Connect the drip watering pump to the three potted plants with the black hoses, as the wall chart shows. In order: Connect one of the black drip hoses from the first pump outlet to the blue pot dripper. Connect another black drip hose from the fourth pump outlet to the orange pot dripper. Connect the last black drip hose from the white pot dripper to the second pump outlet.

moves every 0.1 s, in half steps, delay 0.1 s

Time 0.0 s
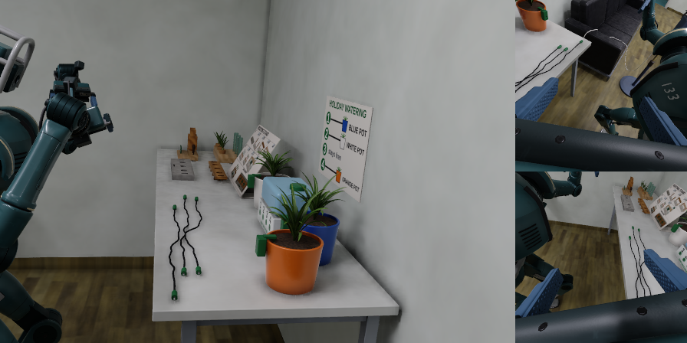C513 R402554538484538591589465530110e381598465 L360553635543549424414496449110e320592709

hold
B503498499
B511492497
B523484495
B534477492
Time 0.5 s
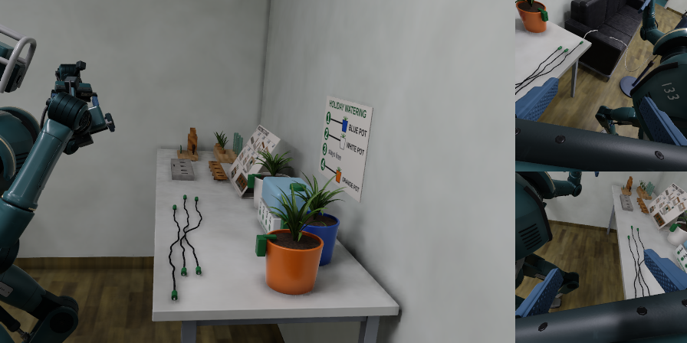C513 R404554536484538591589465530110e383598464 L363552634543549424414497449110e323592708

B542471490
B546468489
B547467488
B546468488
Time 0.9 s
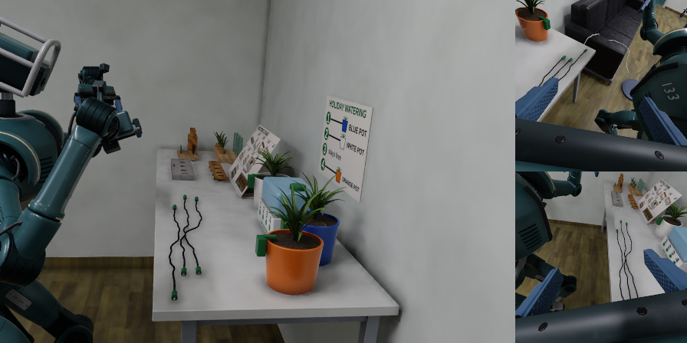C513 R424554526487538592590465527110e399598455 L386553625540549423412496452110e346592701

B542471490
B534476492
B524483494
B513491496
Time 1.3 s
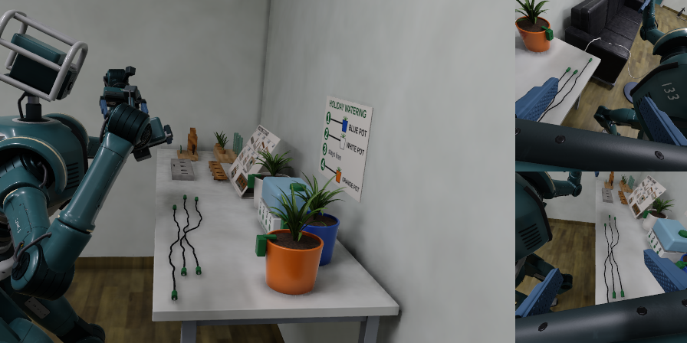C513 R442554516489538592591466525110e416598445 L407553616538549422411496454110e370592693

hold
hold
hold
hold
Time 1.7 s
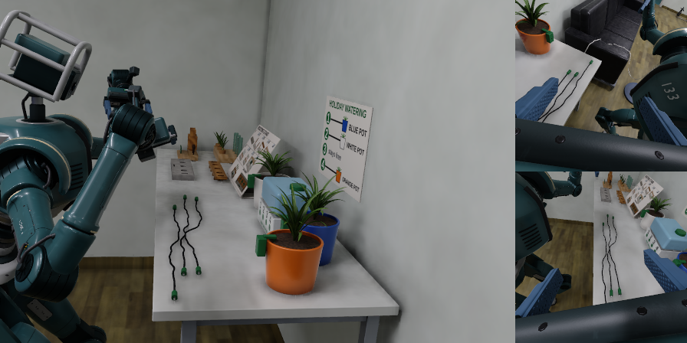C513 R444554515490538592591465524110e418598443 L409553615538549421411496455110e375592691

hold
hold
hold
R500510500e500510500 L500510500e500510500
R500528500e500528500 L500528500e500528500
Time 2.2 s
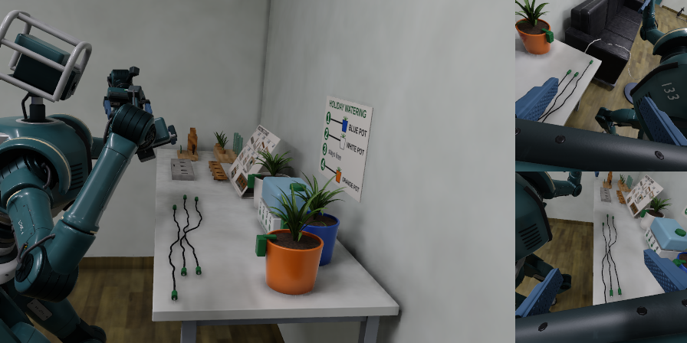C513 R444554515490538592591465524110e418598444 L409553615538549422411496455110e375592691

R500542500e500542500 L500542500e500542500
R500546500e500546500 L500546500e500546500
R500540500e500542500 L500540500e500540500
R500528500e501528499 L500528500e501528501
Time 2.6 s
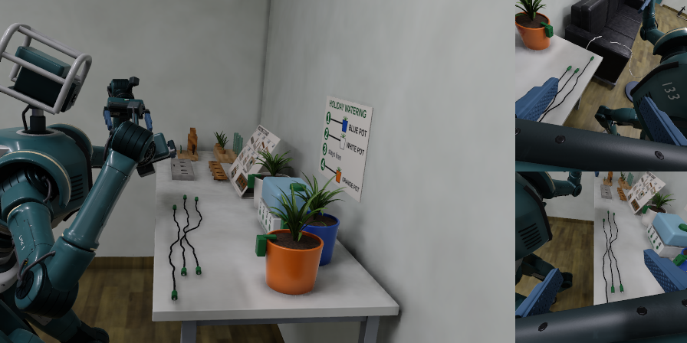C513 R444563515490538592591465524110e418606444 L409562615538549421411496455110e375600691

L500512500
hold
hold
hold
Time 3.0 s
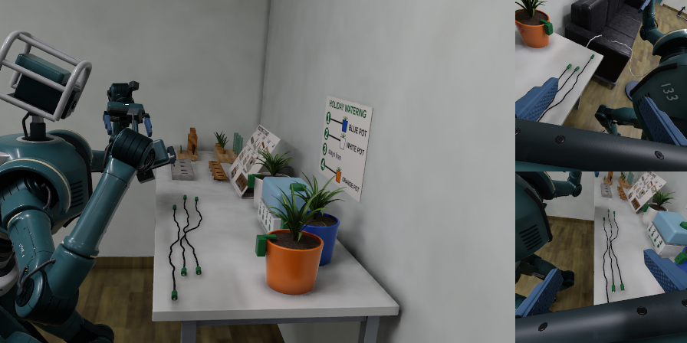C513 R444565515490538592591465524110e419609443 L409564615538549421411496455110e375603692

hold
R507504510516494515460 L511508512501492507460
R515508522531490531460 L523516525502482514460
R523510528541486541460 L534522534505476520460
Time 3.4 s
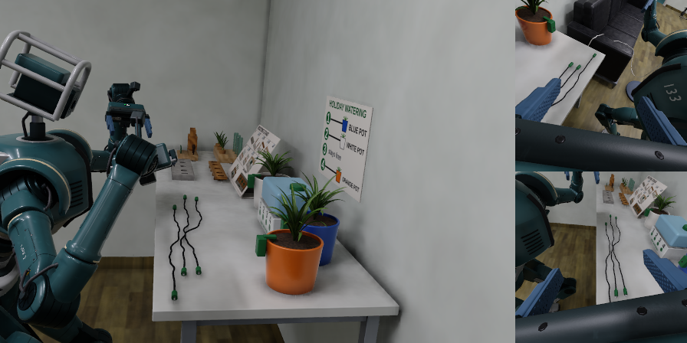C513 R445566517485530594592470524104e419612444 L410565617539551423413494451099e374603692

R521508529543484544460 L537526540506474521460
R523508528545486546460 L536526543505472523460
R524508527543488547460 L538528544505470523461
R526510525542488548466 L536528543506468521500
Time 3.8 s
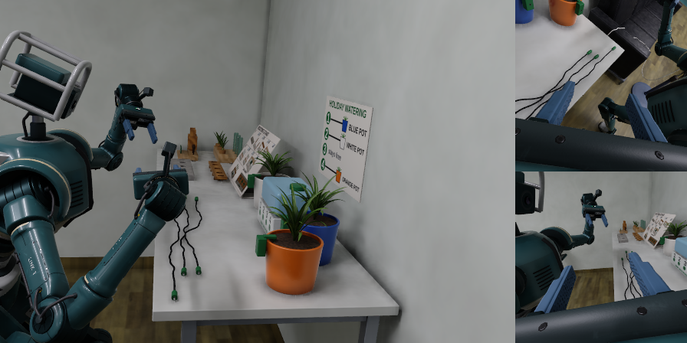C513 R449567523471492595596493528068e420628454 L418570625544560433426482435065e368601694

R530512527539488551500 L536528543505468520500
R531514528536490554500 L536526543505468520500
R534516528532490555500 L536528545505468520500
R534518528529492558500 L533528545506468519500
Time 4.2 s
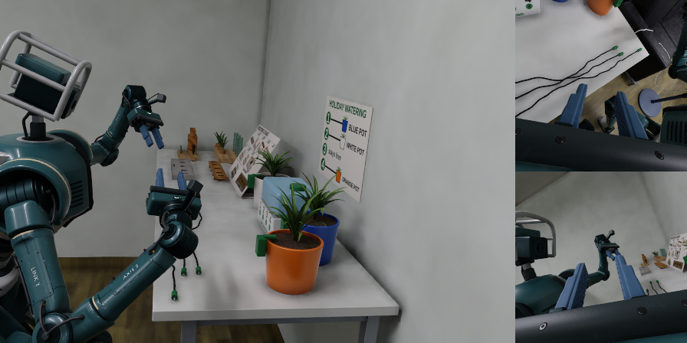C513 R456570529475455586590520538038e415642465 L426576635548570447446475419038e363597695

R535522533523492560500 L533530545505468517500
R535524533514492563500 L532528547505466517500
R535528533507494564500 L533530548506466516500
R534530534502496564500 L532530547507466513500
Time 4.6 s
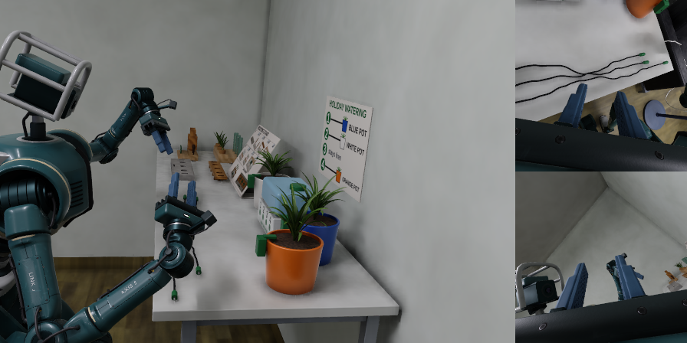C513 R463575536495436577571551547038e408650472 L433583645550578462471473408038e363595695

R534532537497496565500 L529530547507466513500
R531536540489496565500 L526530549508464512500
R528540539485498563500 L526530549508464512500
R525544542478502561500 L522532550508464509500
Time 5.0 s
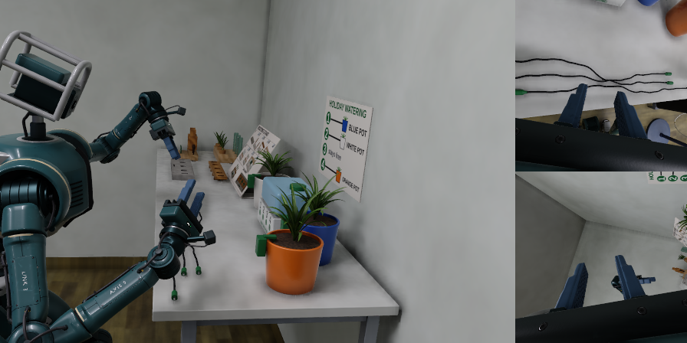C513 R470582544522444580538580546038e402648465 L439589655550584479498477403038e364594695

R521546543474504557500 L521532549507466507500
R514538533474506546500 L514528542508470506500
R510530526474506534500 L511520533507476505500
R508528523476504527500 L509518527506480503500
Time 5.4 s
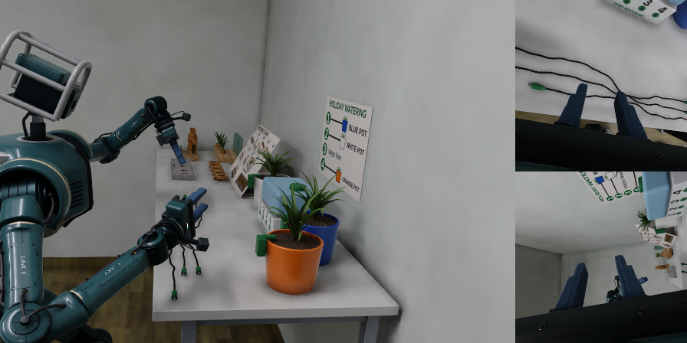C513 R474591552541471586506595530038e406630448 L443596665548587495522482404038e364594695

R505526520479504525500 L507518526503482503500
R502522514481504520500 L506516524503484503500
R502518511482504516500 L505510520504488502500
R501518510482502516500 L502510517504488502500
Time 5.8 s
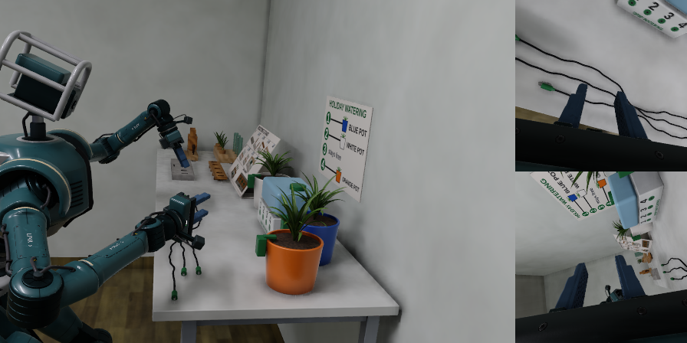C513 R475596555547491588490598516038e414608441 L444599670547588503534485407038e364595695

R502518509482502516500 L502512517503488500500
R502518509482504513500e520450506 L502512517503488500500
R501520513481504515500e521460508 L503512519504486502500
R499526517477504519500 L503516524504484502500
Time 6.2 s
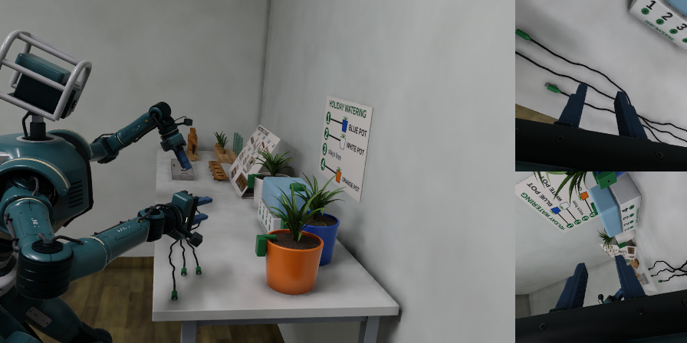C513 R476600557550507586480598504038e419594440 L445601674546588509542488410038e363595695

R498528518471506521500 L503520530504480502500
R498532518466508523500 L503522533507478502500
R496538520458512525500 L503526538508472500500
R495546521449516528500 L499532547510468499500
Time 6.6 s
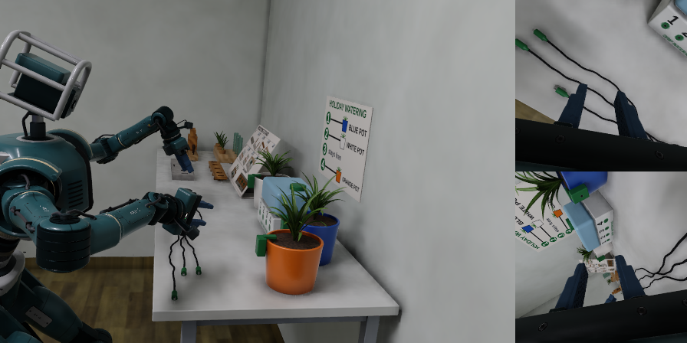C513 R476606561551533579464592485038e426583444 L446605680543588520555492417038e363595695

R491546522442518526500 L494536552511464500500
R488546519440520523500 L492534551513464499500
R488542514440522520500 L489534551514464498500
R487538512440524517500 L487534550513464496500
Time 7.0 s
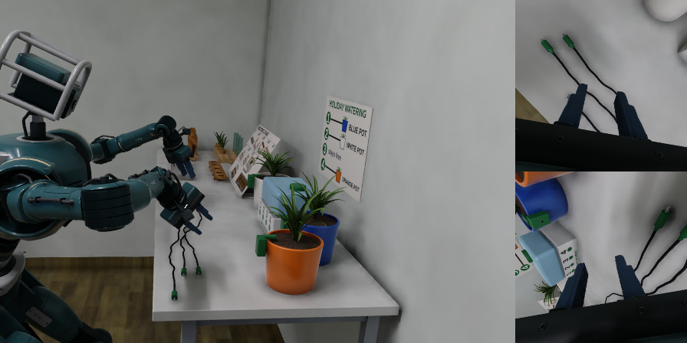C513 R474615565551570550445571456038e439570460 L445613691536585538575498434038e361596695

R485534511439522513500 L484536550513466496500
R486532508439522510500 L482534549513466496500
R484530506439522510500 L478534547516466496500
R483528505439522507500 L477534549516464496500
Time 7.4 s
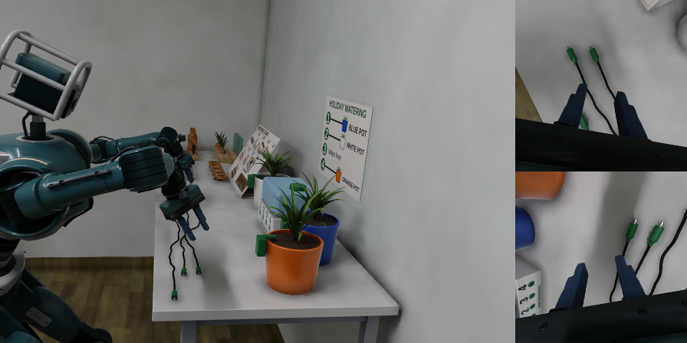C513 R471622567548588506431542441038e449558487 L441620701527580554589501455038e358596695

R481526506437522506500e498484646 L477532546514466495500
R481524506439522504500e488494644 L476530541514468495500
R483518508445520505500 L477526537513474496500
R484516506453516505500e481516604 L482522530510478496500
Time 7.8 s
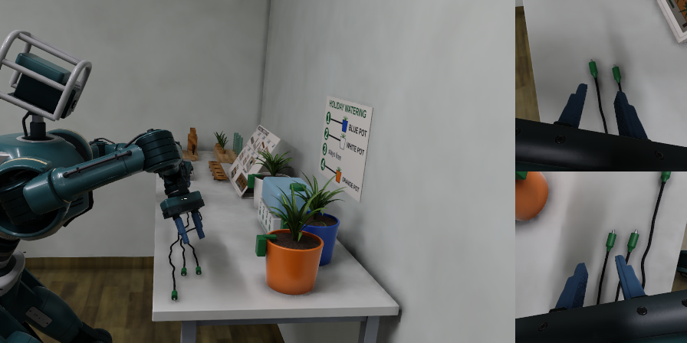C513 R467628568541582459420511441038e449555517 L436627711515573567597501477038e356598695

R490510504472508502500e483508564 L491512517506486497500
Re492502524 L496504504
R500500500500500500500
R500500500
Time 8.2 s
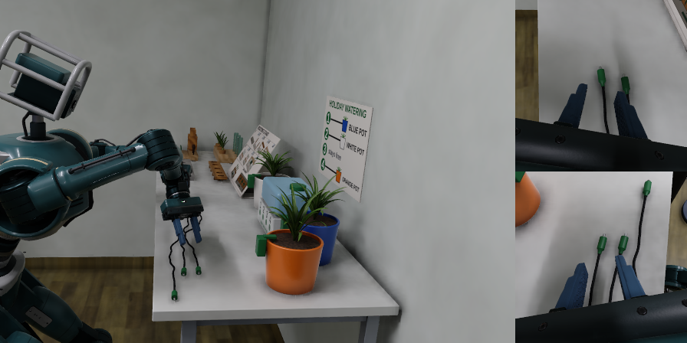C513 R465629569537574443417500445038e446557532 L434629714511570571599500485038e356599695

hold
R500500500500500500500
R507510490500502500500 L502510511500502500500
R520528471500506500500 L508530536500504500500
R530548453500508500500 L513546553500506500500
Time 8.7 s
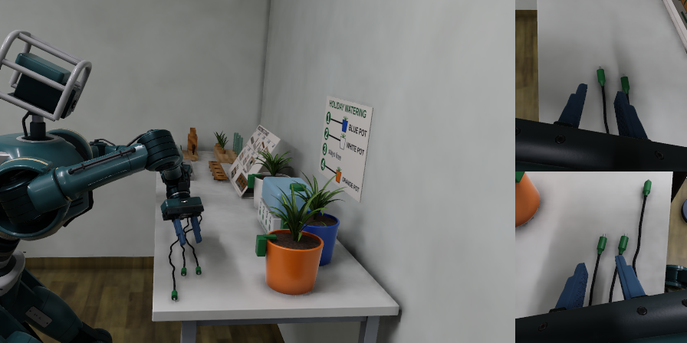C513 R466630568537574443416500445038e447557531 L434630714511570571599500485038e356598695

R535558449500508500500 L515554557501506499500
R529556457500506500500 L511554547501506499500
R518546472e509518489 L507548531
R509530486 L504532516
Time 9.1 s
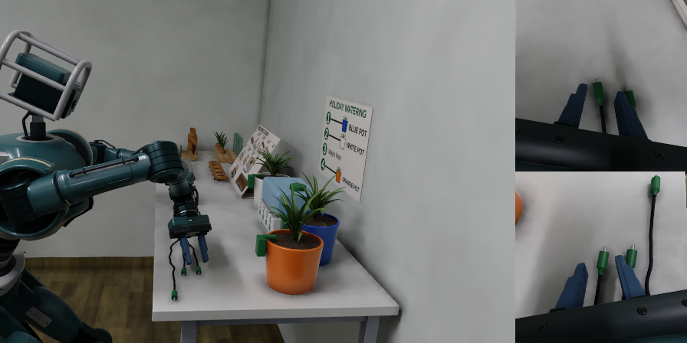C513 R472641559534574441413500450038e451563525 L437640725514569571598500481038e354599695

R503514494 L501516507
hold
hold
hold
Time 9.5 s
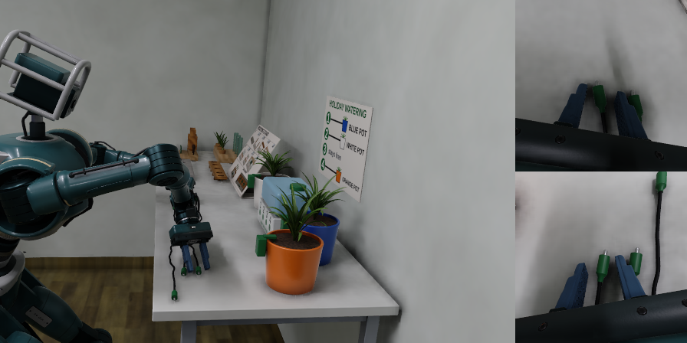C513 R473644557534574441413500450038e451564525 L437644727514569571598500480038e354600695

L501504501
L501508501
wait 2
R500504497500502500490 L501504499499500501490
R500502497500502500462 L501500499497500500462
hold
L501500499
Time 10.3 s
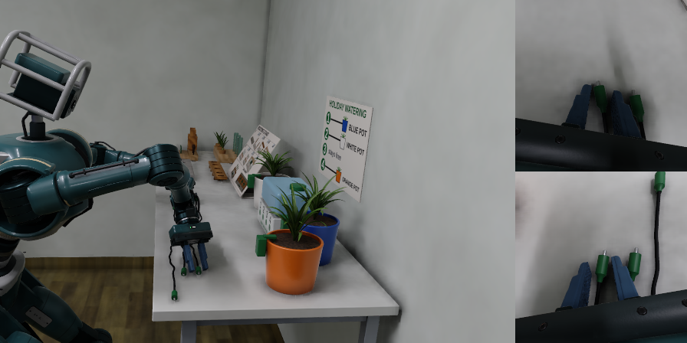C513 R473644557534573441413500451024e451564525 L437644727514570570598501480022e354600695

hold
R500496500 L500494500
R500468500 L500466500
R500434500 L500434500
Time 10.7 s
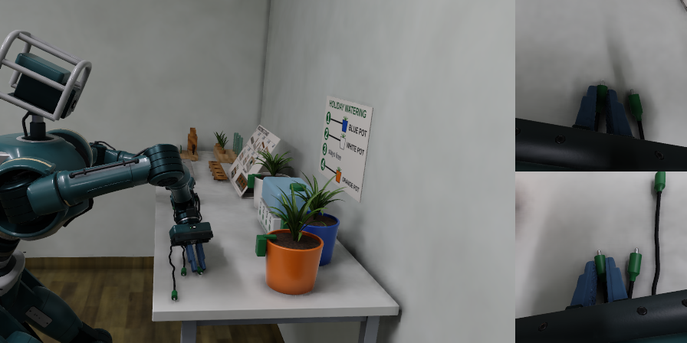C513 R473644557533574441413500451014e451564525 L437644727514570570598500480013e354600695

R500410500 L499410499
R501402499e481444479 L499402499
R501398499e478442482 L500400500
R500400500e471438489 L500402500
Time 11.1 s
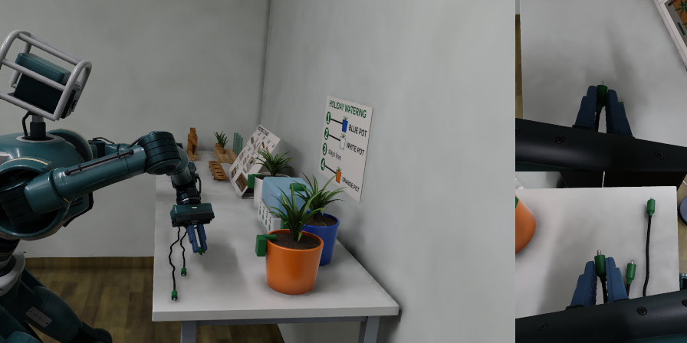C513 R473627557533574441413500451014e449555521 L437627727514570570598500480013e355597695

R500414500e465438494 L499414501
R500430500e470454497 L500432500500502500500
R500460500 L500460500
R500486500
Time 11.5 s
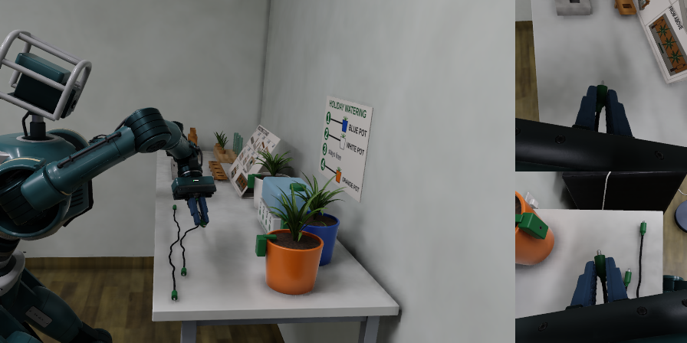C513 R473608557533574441413500451014e442543519 L437608727514570570598500480013e358595695

hold
hold
hold
hold
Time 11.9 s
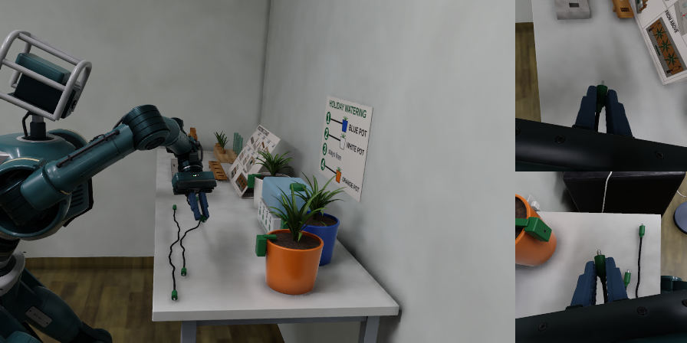C513 R473606557533574441413500451014e442542519 L437607727514570570598500480013e359595695

hold
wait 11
R510488507500486500500 L516486488500512500500
R519476515500474500500 L531472472501526499500
R522470518500468500500 L539464459501534499500
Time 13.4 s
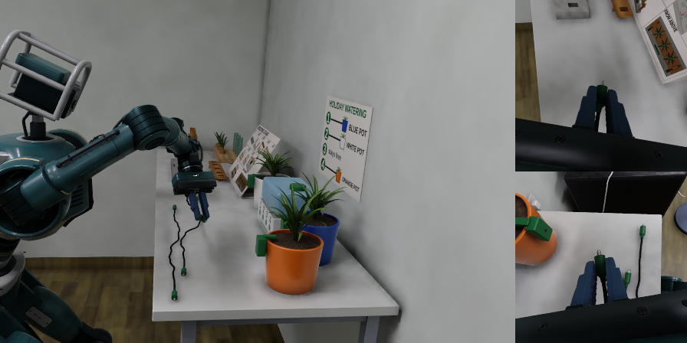C513 R474606557535574442415500448014e442542519 L438606726516570570597500477013e359595695

R520472519500466500500 L537466455500536500500
R516474520500464500500 L533472450500538500500
R513478520500464500500e491484484 L531476448500538500500
R509480522500464500500 L526480446500538500500
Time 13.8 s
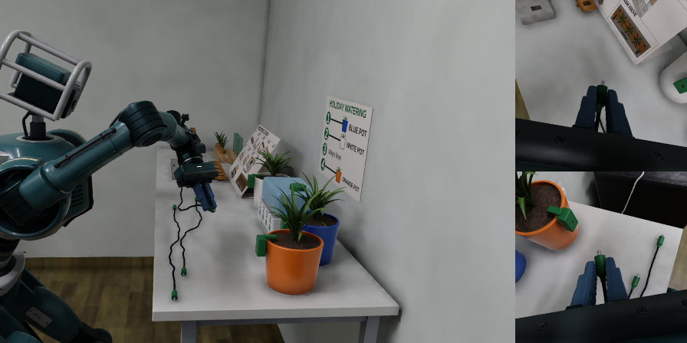C513 R478600561548574452430500429014e441540516 L446599717534570563588500453013e361595695

R508484523500464500500 L525482444500538500500
R506488521500464500500 L521486443501538499500
R502488520500464500500 L519488441501538499500
R499488520501464499500 L517492438500538500500
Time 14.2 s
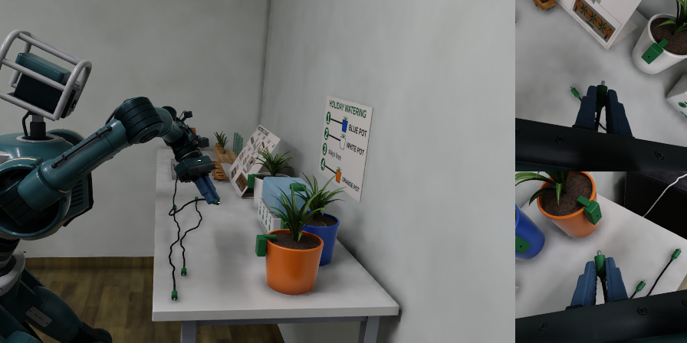C513 R480596566559574467451499413014e439537512 L451595705550569552572501430013e361594695

R501490521501464499500 L517498438500536500500
R499494523500464500500 L517508433500536500500
R498496521500464500500e498498477 L519518429500538500500
R496502522500464500500 L519536423499536501500
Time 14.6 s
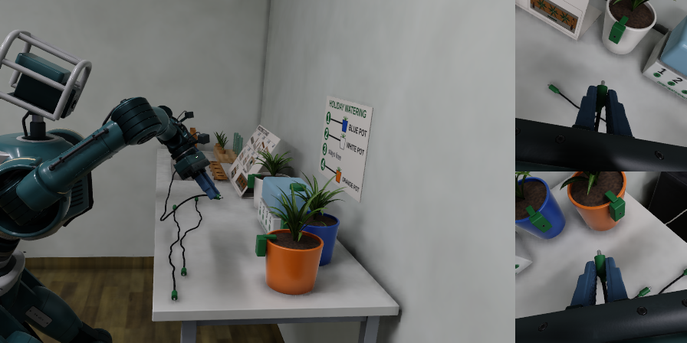C513 R480594570566574484476500403014e440537506 L455595691562569537550501414013e360594695

R496506525500464500500 L520556422499532501500
R496520528500464500500 L524574429500526500500
R499532531500464500500 L529584440499520499500
R517552536500470500500 L544584454499514499500
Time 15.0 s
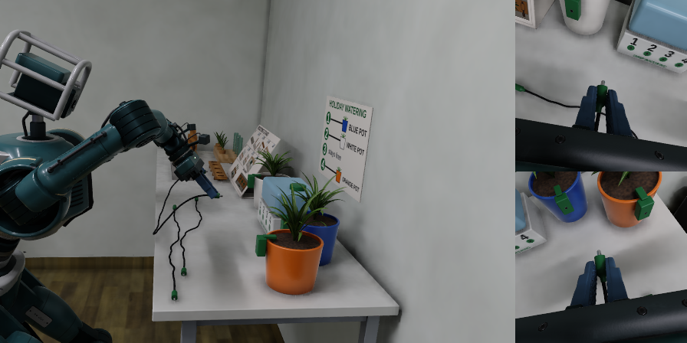C513 R479596576568573501503499400014e440539502 L459606675568570521529501404013e360597695

R541568539500476500500 L559580467500510500500
R565568535501484501500e529544522 L576574482500506500500
R581554529501492501500 L587564494500504500500
R589544526 L593554504
